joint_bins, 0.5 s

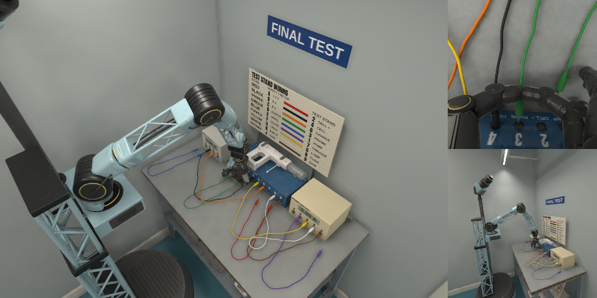R joints 27 58 23 103 -45 27 -63, 700 -104 30, 2 0 -100, -1 100 0, 0, tips 0 -13 158, 30 94 176, 0 7 161, -30 104 173. Torso joints 630. Camera -34 -911 1326, 45 56 -69, 76 -65 -4

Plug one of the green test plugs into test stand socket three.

127 131 130 122 128 133 123 0 128 127 129 128 134 125 128 130 129 128 131 126 128
